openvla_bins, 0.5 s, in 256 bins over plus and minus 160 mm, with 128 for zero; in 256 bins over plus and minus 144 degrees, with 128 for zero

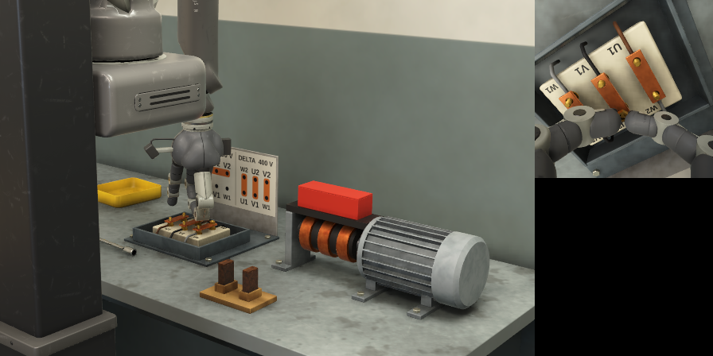R -136 73 1742, -2 96 28, -28 -28 92, 3, tips 0 -15 158, 30 108 170, 0 11 160, -30 109 169. Base. Camera 573, 1 -97 -26

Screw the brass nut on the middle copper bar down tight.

128 128 128 128 127 128 14 128 126 128 128 136 122 128 131 128 128 137 121 128 128 128
